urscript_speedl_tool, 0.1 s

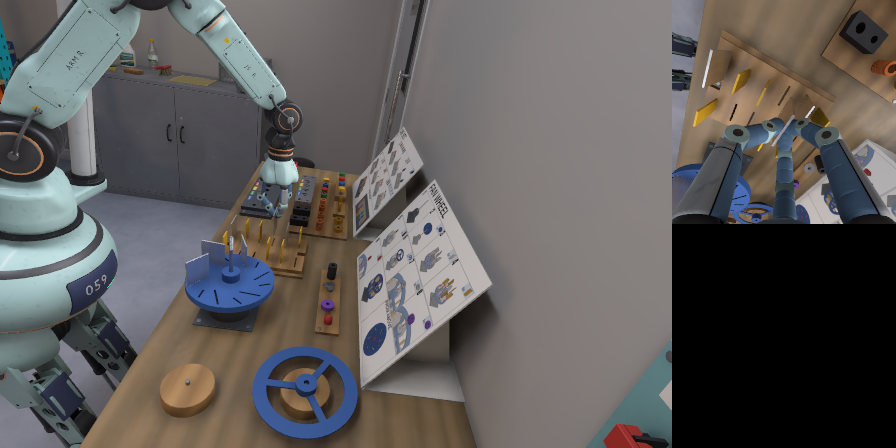R -91 453 866, 0 100 0, 100 0 -5, 0, tips 0 -8 146, 5 5 146, -6 5 145. Base. Camera 569, 7 47 88, 99 -14 0

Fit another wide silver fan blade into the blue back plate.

speedl(in_tool([-0.182, 0.015, -0.174, 0.03, -0.05, 0.44]), a=5)
rq_move(222)
set_thumb([0.000, 0.000, 0.000])
set_index([0.000, 0.000, 0.000])
set_middle([0.000, 0.000, 0.000])
set_base([0.000, 0.000, 0.00])
